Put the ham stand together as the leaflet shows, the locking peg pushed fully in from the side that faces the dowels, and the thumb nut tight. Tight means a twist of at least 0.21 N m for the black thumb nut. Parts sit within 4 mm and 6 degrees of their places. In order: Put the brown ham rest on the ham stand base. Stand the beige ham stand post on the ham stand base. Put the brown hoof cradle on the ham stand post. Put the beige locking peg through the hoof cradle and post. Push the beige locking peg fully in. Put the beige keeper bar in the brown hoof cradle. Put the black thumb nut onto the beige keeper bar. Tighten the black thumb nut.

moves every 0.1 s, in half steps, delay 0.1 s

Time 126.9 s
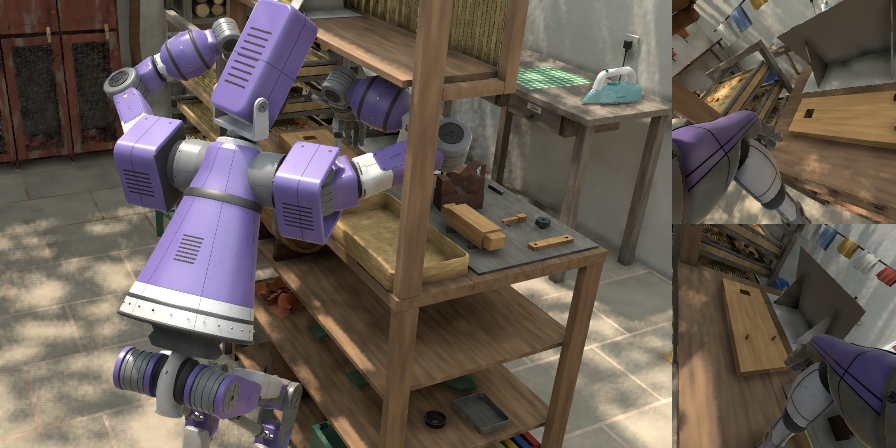C526 R510675712500600500534500594096t515488623i521606624m504606625r487607622e565648653 L446664768500600500466500406096t515512623i521394624m504394625r487393622e372650729

hold
B500501499
B499505496
B497510492
B495515488
B494520485
B493525482
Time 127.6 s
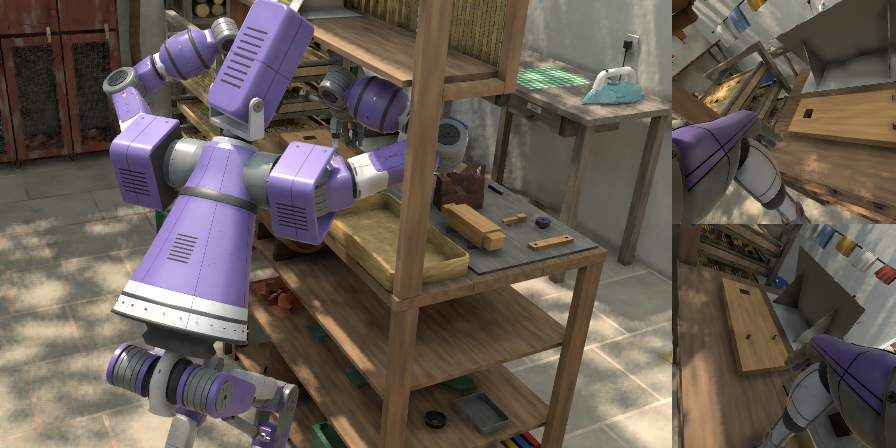C526 R508675711500600500536500593096t515488623i521606624m504606625r487607622e562648650 L445664768500600500464500407096t515512623i521394624m504394625r487393622e370650731

B492528479
B491531476
B491533474
B490535473
B490536472
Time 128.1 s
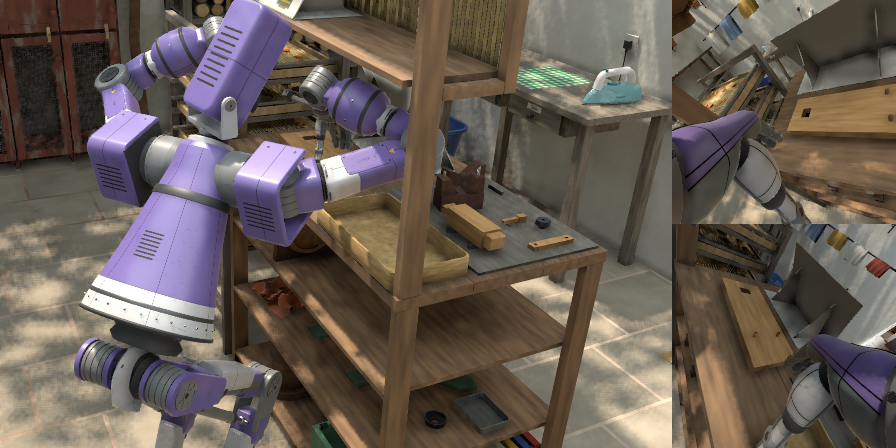C526 R499675706500600500544500590096t515488623i521606624m504606625r487607622e548649642 L441663768500600500456500410096t515512623i521394624m504394625r487393622e363650738

B490538471
B490537472
B490537472
B490535473
B491533474
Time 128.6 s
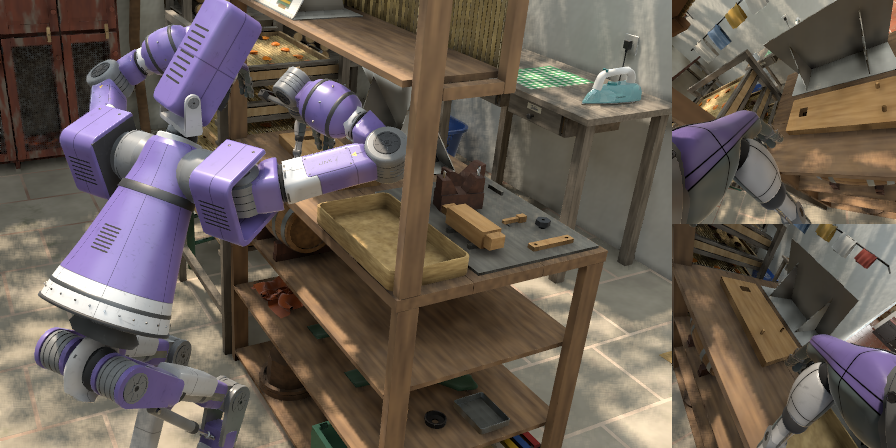C526 R487675702500600500553500585096t515488623i521606624m504606625r487607622e529649633 L436664770500600500447500415096t515512623i521394624m504394625r487393622e355650748

B492530477
B492526480
B493522483
B495518486
B496513490
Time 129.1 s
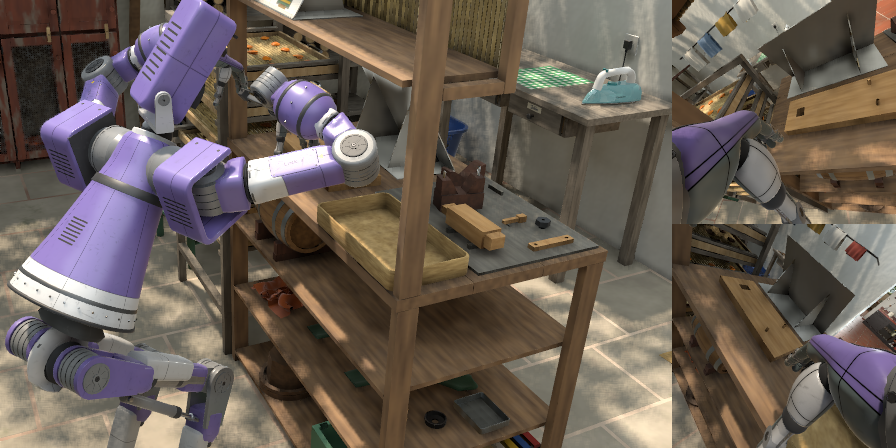C526 R477675699500600500560500580096t515488623i521606624m504606625r487607622e513648626 L432664771500600500440500420096t515512623i521394624m504394625r487393622e350650756

B498508494
B499504497
hold
hold
hold
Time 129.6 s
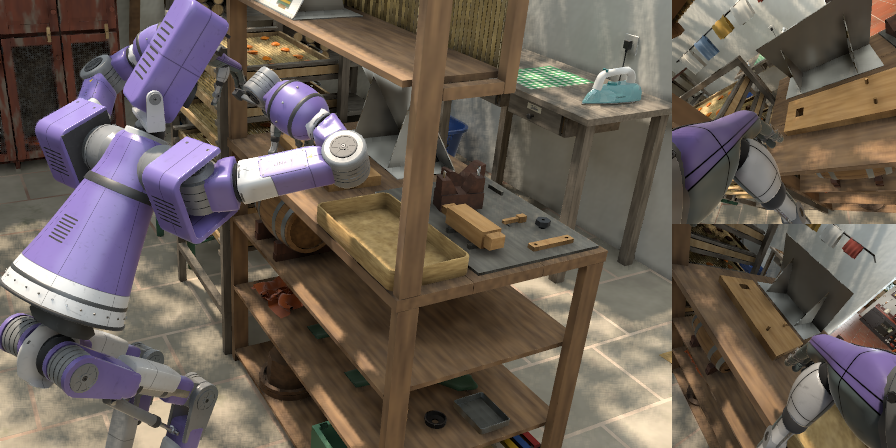C526 R475675699500600500562500579096t515488623i521606624m504606625r487607622e509648625 L431664772500600500438500421096t515512623i521394624m504394625r487393622e349650759

R500496500 L500496500e505506502
R500482500e502508514 L499482498e516512506
R499466498e504508522 L499466498e525508506
R499454498e501494522 L500452500502500499500e529498502
R500448500e498484523 L500446500e531490501
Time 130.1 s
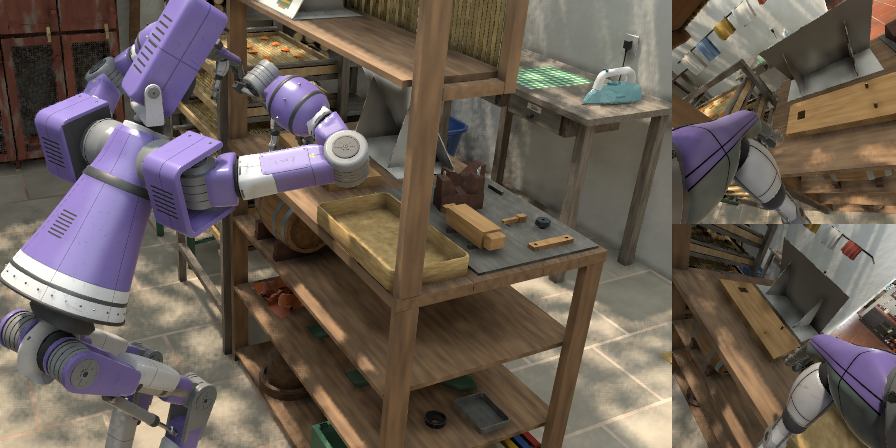C526 R475670698500600500562500579096t515488623i521606624m504606625r487607622e509649628 L431658772500600500438500421096t515512623i521394624m504394625r487393622e352651759

R500448500e496480520 L500448500e530486497
R501456502e496478515 L500456500e527484496
R501464502e497478508 L501466502e524488495
R501480502e498488505 L503482501498500501500e522500496
Re498502505 Le519510498
